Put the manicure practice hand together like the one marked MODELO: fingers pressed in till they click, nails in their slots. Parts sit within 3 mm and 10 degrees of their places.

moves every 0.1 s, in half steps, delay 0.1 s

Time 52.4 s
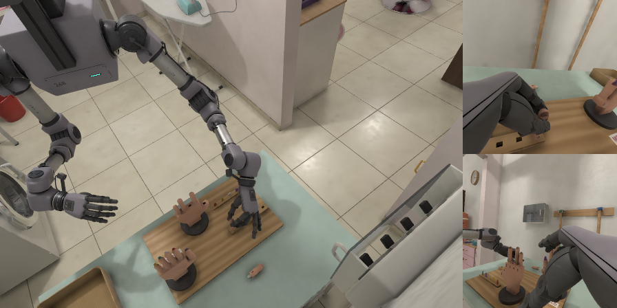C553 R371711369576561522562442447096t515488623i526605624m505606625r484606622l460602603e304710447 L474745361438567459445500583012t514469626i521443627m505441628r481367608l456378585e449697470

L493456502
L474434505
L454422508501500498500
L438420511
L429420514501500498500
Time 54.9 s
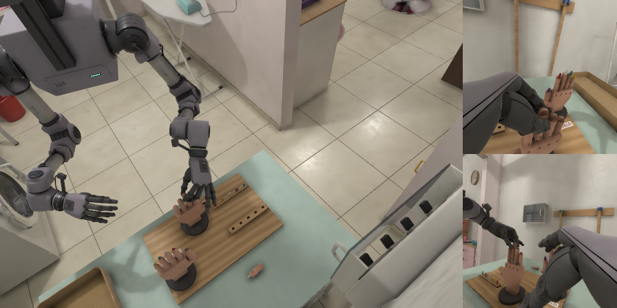C553 R371711369576561522562442447096t515488623i526605624m505606625r484606622l460602603e304710447 L437711372444573461446504584012t515468626i521442627m505441628r481367608l456378585e431706486

L499488504
L500488500
hold
hold
hold
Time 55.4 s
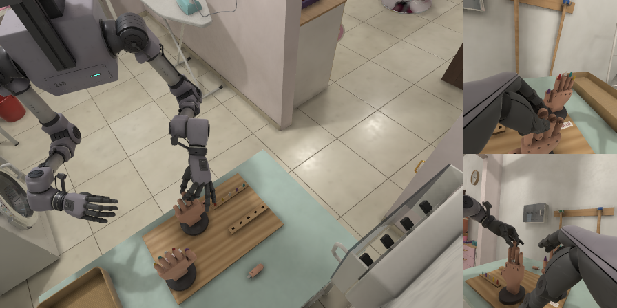C553 R371711369576561522562442447096t515488623i526605624m505606625r484606622l460602603e304710447 L437710372444574462446503584012t514468626i521442627m505441628r481367608l456378585e432705486

L498502499496506499500
L498504499494512498500
hold
L500502500
L498510499
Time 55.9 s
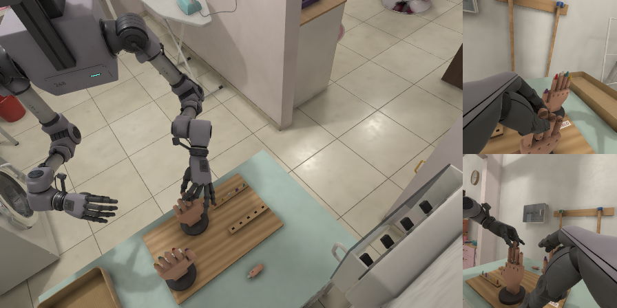C553 R371711369576561522562442447096t515488623i526605624m505606625r484606622l460602603e304710447 L437710372443573463450505587012t514468626i521442627m505441628r481367608l456378585e434704487

L498516499
L499512502
hold
hold
hold
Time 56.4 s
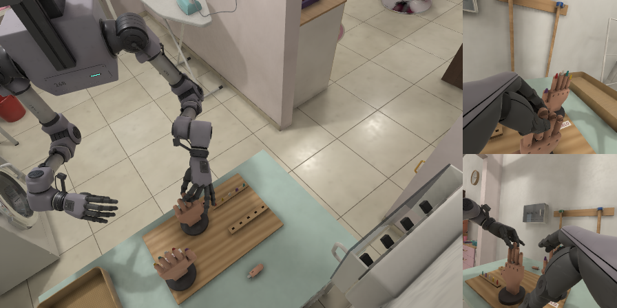C553 R372711369576561522562442447096t515488623i526605624m505606625r484606622l460602603e304710447 L437711372443573462450506587011t515468626i521441627m505441628r481367608l456378585e433705487

L497498501
L499488502
L500488500
hold
hold
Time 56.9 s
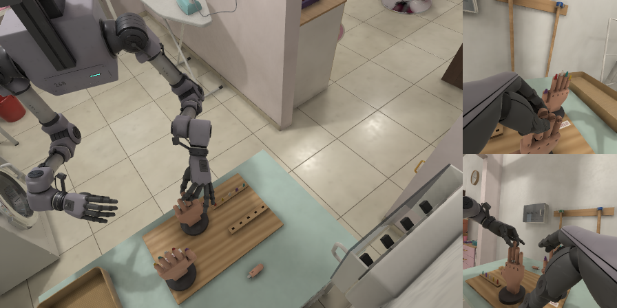C553 R371711369576561522562442447096t515488623i526605624m505606625r484606622l460602603e304710447 L437710372443573463450505587012t514468626i521442627m505441628r481367608l456378585e434705487

hold
L499504502
L501510503501498498500
L499514502
L500514500500498500500
L500508500
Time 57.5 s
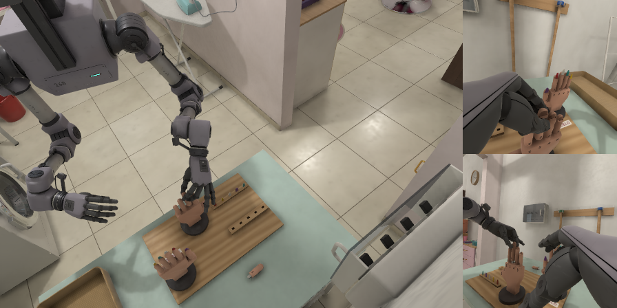C553 R371711369576561522562442447096t515488623i526605624m505606625r484606622l460602603e304710447 L437712372444574463450505586012t514468626i521442627m505441628r481367608l456378585e433705487

hold
L500500500
hold
L500502500
L499512502
L499522504
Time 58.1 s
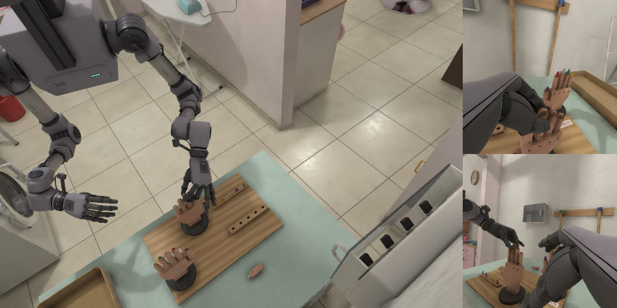C553 R371711369576561522562442447096t515488623i526605624m505606625r484606622l460602603e304710447 L437713372444574462449506586012t514468626i521442627m505441628r481367608l456378585e432705488

L496526505
L495532509
L495532509
L495530509
L495528509t498489496
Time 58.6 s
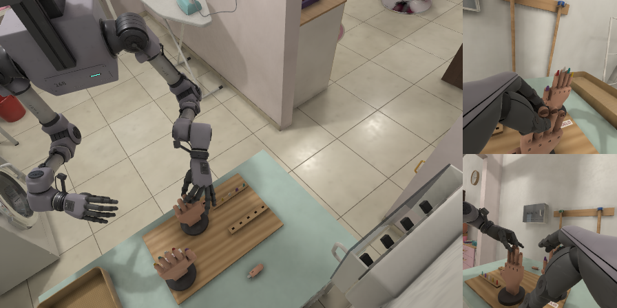C553 R372710368576561522562442447096t515488623i526605624m505606625r484606622l460602603e304710447 L437715372444573461449507586011t516467626i521441627m505441628r481367608l456378585e431705489

L495526509t496486495
L496518505t495484494
L497510503t494478492
L499508504t495473490
Lt496468488
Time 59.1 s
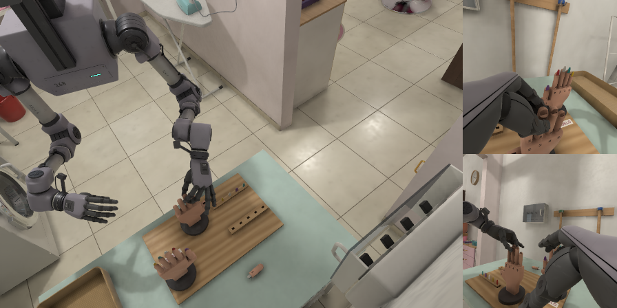C553 R371711369576561522562442447096t515488623i526605624m505606625r484606622l460602603e304710447 L437715372444573461449506586011t514468625i521442627m505441628r481367608l456378585e431706489

hold
hold
Lt502505500i501494501m500497500
Lt505523498i501490500m500490499
Lt508519496m500490498
Lt504517497i501490500m500490498
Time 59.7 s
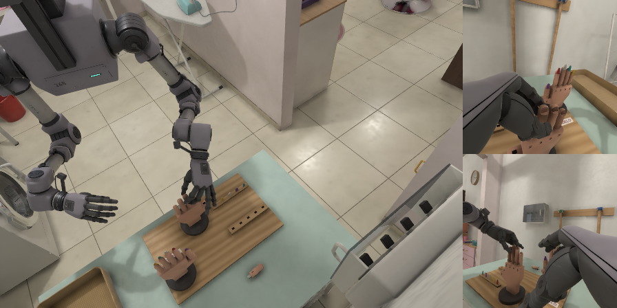C553 R371711369576561522562442447096t515488623i526605624m505606625r484606622l460602603e304710447 L437716373444574462449505586029t517479625i522435627m505434627r481367608l456378585e431706489

Lt498503500i501493499m500492499
Lt495496502m500496500
Lt496493502m500499500
Li500499499
Li500500499
